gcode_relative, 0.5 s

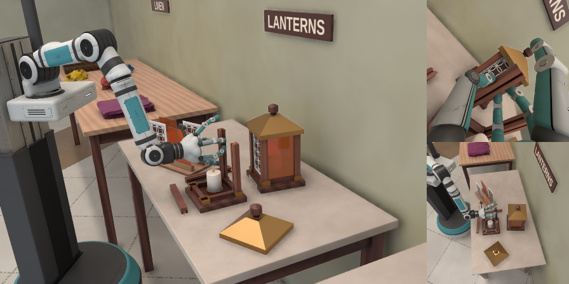R 756 -46 175, 82 57 -4, 56 -82 -2, 25, tips 0 -22 147, 89 -29 145, 14 14 148, -11 15 147, -89 -29 145. Base. Camera 1069 -1438 730, -22 91 -36, 98 21 -7

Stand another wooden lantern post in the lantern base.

G91 G1 X0.0 Y0.0 Z0.0 A0.0 B0.0 C0.0 S53.0
M100 (thumb) 0.0 -13.6 0.1
M100 (index) 20.4 -7.3 -13.0
M100 (middle) 5.7 13.2 0.0
M100 (ring) -8.9 14.0 -0.5
M100 (little) -20.5 -7.3 -14.2
